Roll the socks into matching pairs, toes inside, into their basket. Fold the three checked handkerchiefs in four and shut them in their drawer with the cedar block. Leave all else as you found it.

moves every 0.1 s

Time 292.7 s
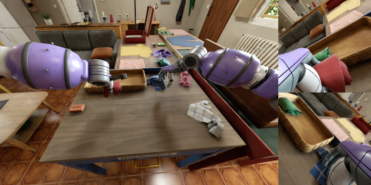C545 R539590360500600500450500587052t515513624i521580625m504581625r487581621e602543284 L461590343497600507534507406011t515472625i522445626m504446625r487452621e409518282 E495545

hold
hold
hold
hold
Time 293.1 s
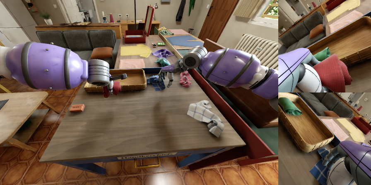C545 R539590360500600500450500587052t515513624i521580625m504581625r487581621e602543284 L461591343497600507534507406011t515472625i522445626m504446625r487452621e409518281 E495545

L506501516501503500500
L512501531501505500500
L514502537501506500500
L514501537501506500500e520504512
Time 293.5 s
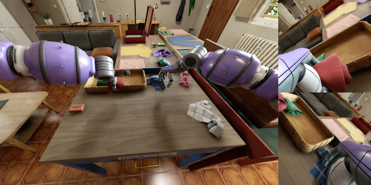C545 R539591360500600500450500587052t515513624i521580625m504581625r487581621e602543283 L465591354497600508528508404011t515472625i522445626m504446625r487452621e414520285 E495545

L514501537501507500500e523505513
L514501537502507500500e523507512
L514501537502506500500e525509512
L513502537502506500500e526510511
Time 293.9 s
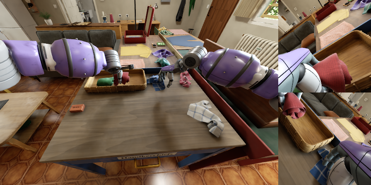C545 R539591360500600500450500587052t515513624i521580625m504581625r487581621e602543284 L471592370498600509519509402011t515472625i522445626m504446625r487452621e425523291 E495545

L510505530502505500500
L507508524501504500500
L505509521501503500500
L505509521501503500500
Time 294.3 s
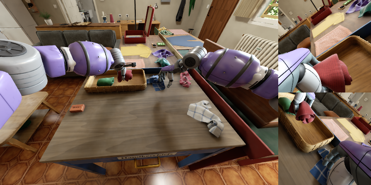C545 R539591360500600500450500587052t515513624i521580625m504581625r487581621e602543284 L474594380498600510513510401011t515472625i522445626m504446625r487452621e434528294 E495545

L505510521501503500500
L505510520501503500500
L503511513
L501514504
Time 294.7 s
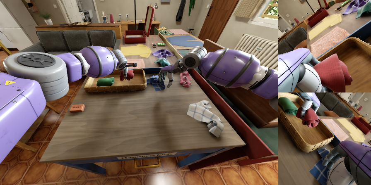C545 R539591360500600500450500587052t515513624i521580625m504581625r487581621e602543283 L476599389499599510509510401011t515472625i522445626m504446625r487452621e443535296 E495545

L500514500
L500514500
L500515500
L500515500
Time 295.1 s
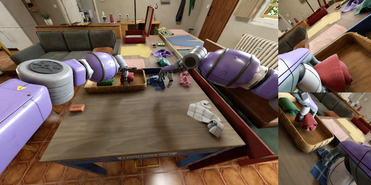C545 R539591360500600500450500587052t515513624i521580625m504581625r487581621e602543284 L476606389499599511509511401011t515472625i522445626m504446625r487452621e444539296 E495545

L500515500
L500513500
L501508500
L500503500
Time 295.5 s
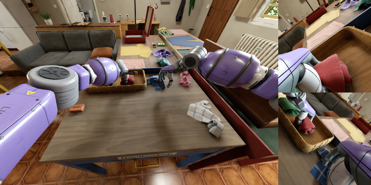C545 R539591360500600500450500587052t515513624i521580625m504581625r487581621e602543283 L476611389499599511509511401011t515472625i522445626m504446625r487452621e446543295 E495545

hold
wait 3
Lt500498500i499501500m500499500r500499501
Lt499509502i500487503m500485503r499483504
Lt499526501i500466502m500464502r498464504
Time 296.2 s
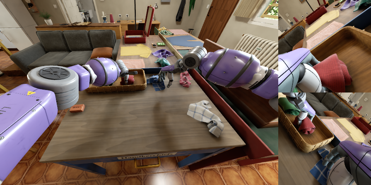C545 R539591360500600500450500587052t515513624i521580625m504581625r487581621e602543284 L476611389499599511509511401022t515476626i521438628m504439627r486444624e446543295 E495545

Lt500534499i500457499m500462500r499453500
Lt501529498m500467497r501467498
Lt501522496i499483497r503484497
Lt500508498r502491497
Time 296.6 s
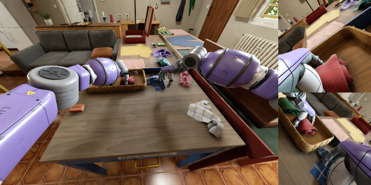C545 R539591360500600500450500587052t515513624i521580625m504581625r487581621e602543284 L476611389499599511509511401095t515510624i521399626m504400626r487404623e446543295 E495545

Lt500501500
Lt500497501
Lt500497501
Lt500497501
hold
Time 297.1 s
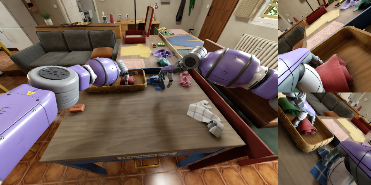C545 R539591360500600500450500587052t515513624i521580625m504581625r487581621e602543284 L476611389499599511509511401095t515509624i521399626m504399625r487399621e446543295 E495545

Lt500499500
L500499500
hold
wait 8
L500499500
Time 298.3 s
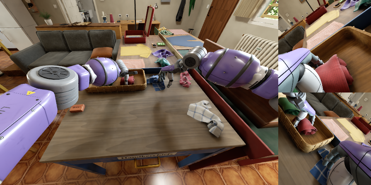C545 R539591360500600500450500587052t515513624i521580625m504581625r487581621e602543284 L476611389499599511509511401094t515508624i521399626m504399625r487399621e446543295 E495545

hold
hold
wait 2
L500498500
L500492500e498491501
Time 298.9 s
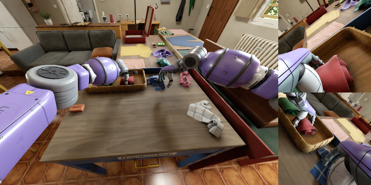C545 R539591360500600500450500587052t515513624i521580625m504581625r487581621e602543283 L476610389499599511509511401094t515508624i521399626m504399625r487399621e446542295 E495545

L500486500
L500484500
L500484499
L500484500
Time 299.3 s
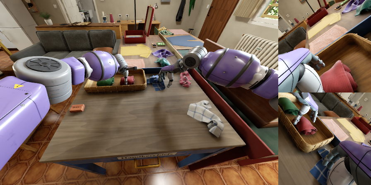C545 R539591360500600500450500587052t515513624i521580625m504581625r487581621e602543283 L476603389499599511509511401094t515508624i521399626m504399625r487399621e444537296 E495545

L500484500
L500483500
L498484495499501500500
L493484480499505500500
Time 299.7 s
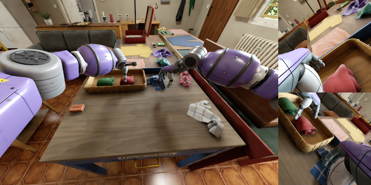C545 R539591360500600500450500587052t515513624i521580625m504581625r487581621e602543283 L476596387499599510507510401094t515508624i521399626m504399625r487399621e441533295 E495545

L488483467499508500500e454474489
L485484461498508500500e453474484
L486484460497508500500e458478482
L487484461497509500500e461481480
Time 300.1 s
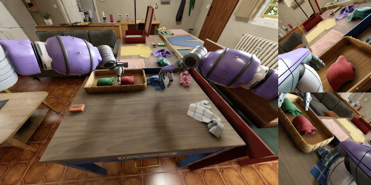C545 R539590360500600500450500587052t515513624i521580625m504581625r487581621e602543284 L470588371500600509495509401094t515508624i521399626m504399625r487399621e421523289 E495545

L487484461497509500500
L486484460497509500500
L488485465497508500500
L493492480
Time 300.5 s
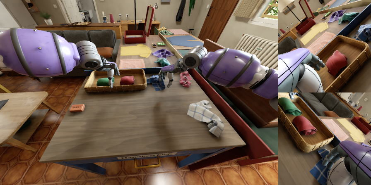C545 R539590360500600500450500587052t515513624i521580625m504581625r487581621e602543284 L465582355500600506483506402094t515508624i521399626m504399625r487399621e407517280 E495545

L498498494
hold
hold
B497500500
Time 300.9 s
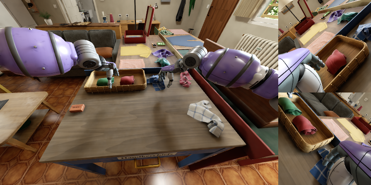C545 R539590360500600500450500587052t515513624i521580625m504581625r487581621e602543283 L464582355500600505483505402094t515508624i521399626m504399625r487399621e406516279 E495545

B487500500
B473499501
B463499501
B462499501
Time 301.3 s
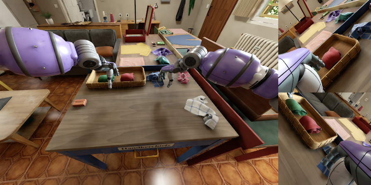C545 R539591360500600500450500587052t515513624i521580625m504581625r487581621e602543283 L464582355500600505483505402094t515508624i521399626m504399625r487399621e406516278 E495545

B472499500
hold
hold
hold
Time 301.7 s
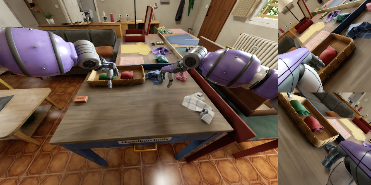C545 R539591360500600500450500587052t515513624i521580625m504581625r487581621e602543283 L464582355500600505483505402094t515508624i521399626m504399625r487399621e406516278 E495545

hold
hold
hold
hold
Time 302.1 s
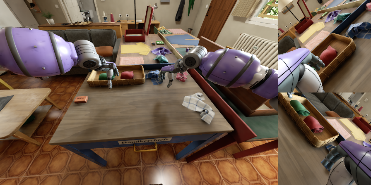C545 R539590360500600500450500587052t515513624i521580625m504581625r487581621e602543284 L464582355500600505483505402094t515508624i521399626m504399625r487399621e406516279 E495545

hold
hold
R508502496500506500500t500501500i500499500m500499500r500499500 L498499497501503500500t500498500m500501500r500502500
R517504493500513500500m500500501r500496500 L496498494502507499500t500492500i500506500m500507500r500507500
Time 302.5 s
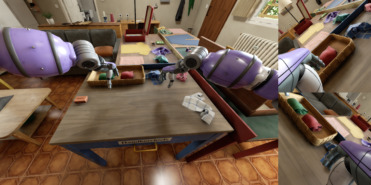C545 R542591359500600500456500590052t515513624i521580625m504580625r487580621e603543283 L464581354501600506480506402092t515506624i521399626m504399625r487400621e405516278 E495545

R520505491500516500500t501506500i500497500m500499500 L494498492503508499500t500487500i500511500m500512500r500513500
R519505491500515500500t500502500i500498500m500498500r500498500 L494498492503507499500t500488500i500510499m500512500r500513500
R520505491500515500500t500503500r500499500 L494499493502507499500t500488500i501509499m500512500r500513500
R520505491500515500500t500508500i500495500m500496500 L494498494502508499500t500494500i501511500m500510500r500506500
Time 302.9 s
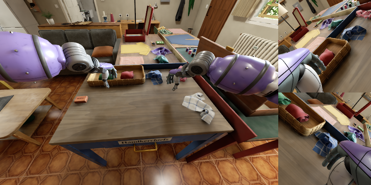C545 R550593355499600501478499598046t515517624i520578625m504578625r487577621e608543277 L461581351503599510469510406063t515492624i521412625m504414625r487415621e399518273 E495545

R520505491500516500500t500500501i501500500m501500500 L495498493502508498500t500494500i500506500m500505500r500505500
R520505491499515499500t500506500i500496500m500498500 L494498493502508498500t500496500i500506500m500504500
R520505492499515499500t500497500i500501500 L494499493502508499500t500496500i500501500m500501500
R519505492500515500500 L495499493502508499500t500499500i500502500r500501500
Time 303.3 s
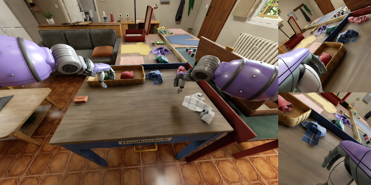C545 R559595352500600500501500600040t515520624i521575625m504576625r487577621e611544273 L459580348506599513458514410053t515487624i521419625m504419625r488418621e395519269 E495545

R520505491500516500500 L494499493503508499500t500498500i500502500m500501500
R519505491500515500500t500498500 L494498493503508499500t499500500i500501500
R518509491500516499500 L493498492504509497500t499500500e490501487
R516512491501516499500 L493498491505511496500t500501500
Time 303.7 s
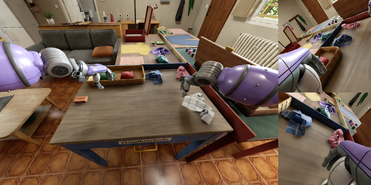C545 R567599348500600501525499597043t515518624i521576625m504576625r487577621e614545269 L457579345512598518447521418051t515486624i521420625m504420625r488419621e390520264 E495545

R515513490501517499500 L492499491506512495500
R514514490501517499500 L492500491505511495500
R514513490501517499500 L492498491506511495500
R513513491501515499500 L493498492506511496500
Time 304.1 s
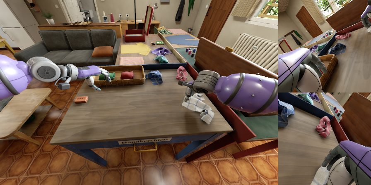C545 R573604344501600502546497589044t515518624i521576625m504576625r487577621e614547267 L454579342521595522437530429052t515487624i521420625m504420625r488419621e385524256 E495545

R509514494501509500500 L495499495504507497500
R503514498500503500500e500502501 L498500499
R501514500
R500512501
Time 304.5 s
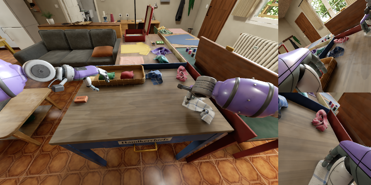C545 R575610342502600503553497585044t515518624i521576625m504576625r487577621e614548267 L453578341525594524434535434052t515487624i521420625m504420625r488419621e383527254 E495545

R500509500
R499506500
R500505500
R500505500
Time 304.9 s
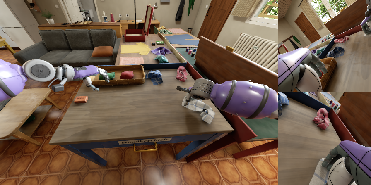C545 R575613343502600503553497585044t515518624i521576625m504576625r487577621e614549267 L453578341525594524434535434052t515487624i521420625m504420625r488419621e384527254 E495545

R500504500
R500503500
R500503500
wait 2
Rt500505500i500496500m500495500r500495500
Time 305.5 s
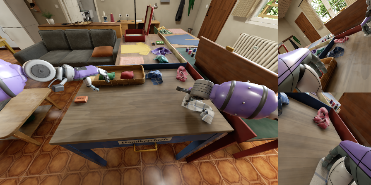C545 R575614343502600503553497585044t515517624i521576625m504576625r487577621e614549268 L453578341525594524434535434052t515487624i521420625m504420625r488419621e384527254 E495545

hold
Ri500496500m500495500r500495500
Rt500504500i500496500m500495500r500495500
Rt500504500i500496500m500495500r500495500
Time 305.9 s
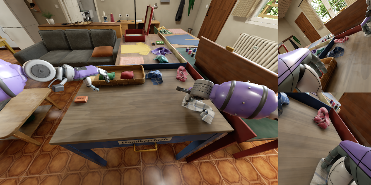C545 R575614343501600502553497585036t514520624i521572625m504570625r487571621e614549268 L453578341525594524434535434052t515487624i521420625m504420625r488419621e384527254 E495545

Ri500496500m500495500r500495500
Rt501505500i500496500m500495500r500495500
Rt501505500i500496500m500495500r500495500
Rt501505500i500496500m500495500r500495500
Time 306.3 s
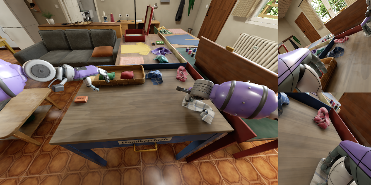C545 R575613343501600502553497585027t515522624i521566625m504563625r487564622e614549268 L453578341525594524434535434052t515487624i521420625m504420625r488419621e384527254 E495545

Rt500506500i500496500m500495500r500495500
Rt500506500i500496500m500495500r500495500
Rt500506500i500496500m500495500r500495500
Rt500507500i500496500m500495500r500495500
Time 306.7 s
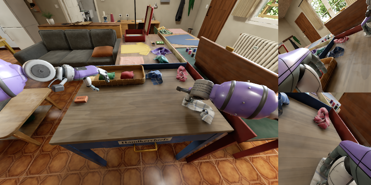C545 R575613343501600502553497585018t514526625i521561625m504557625r487558622e614549268 L453578341525594524434535434052t515487624i521420625m504420625r488419621e384527254 E495545

Rt501507500i500496500m500495500r500495500
Rt501507500i500495500m500495500r500495500
Rt501508499i500495500m500495500r500495500
Rt500508499i500495500m500495500r500495500
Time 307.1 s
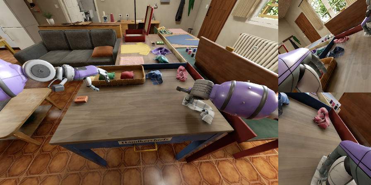C545 R575613343501600503553497585007t515532625i521556625m504552625r487552622e614549268 L453578341525594524434535434052t515487624i521420625m504420625r488419621e384527254 E495545

Rt500507500i500495500m500495500r500495500
Rt500505500i500495500r500496500
Rt500506500i500495500
Rt500508499i500494498
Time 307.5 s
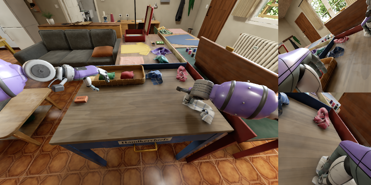C545 R575613343502600503553497585000t515538625i521551626m504548626r487547622e614549268 L453578341525594524434535434052t515487624i521420625m504420625r488419621e384527254 E495545

hold
Rt500508499
hold
Rt501511497i500496499m500497499
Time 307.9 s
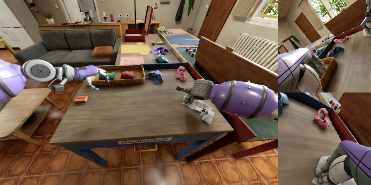C545 R575613343502600503553497585000t514539626i521547624m504547626r487547622e614549268 L453578341525594524434535434052t515487624i521420625m504420625r488419621e384527254 E495545

Rt502518493i499492497m501495497
Rt503522491i499490496m501494497
hold
R500502500
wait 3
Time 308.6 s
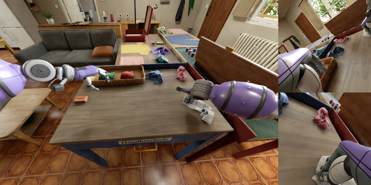C545 R575614343502600503553497585000t514544624i522548625m504546625r487547622e613549268 L453578341524594524434535434052t515487624i521420625m504420625r488419621e384527254 E495545

R500497500
R500492500
R500489500
R500489500
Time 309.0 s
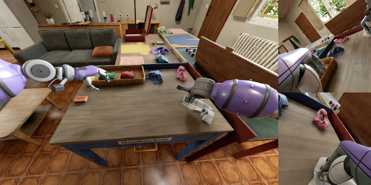C545 R575611343502600503553497585000t514544624i523548625m504546625r487547622e614548267 L453578341524594524434535434052t515487624i521420625m504420625r488419621e384527254 E495545

R500489500
R500488500
R500488500t501499501i498503501m500504500r500504500
R500489500
